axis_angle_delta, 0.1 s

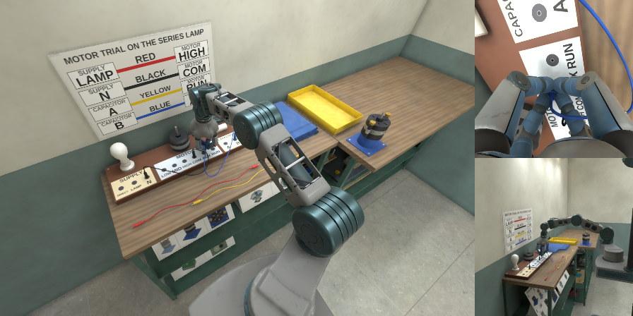R 688 -50 67, 14 1 -99, -59 81 -7, 5, tips 0 -12 157, 11 0 157, 0 13 157, -14 0 157. Base. Camera 11 129 748, 60 -29 -74, -44 -90 0

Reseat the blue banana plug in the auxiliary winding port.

position: -0.4 0.6 -0.1; rotation: -0.15 -0.98 -0.12 0.1; gripper: 0.0; thumb: 0.0 2.1 -1.3; index: -3.0 0.0 -2.1; middle: 0.0 -3.2 -2.2; ring: 3.2 0.0 -2.2
base: 0.0 0.0 0.0
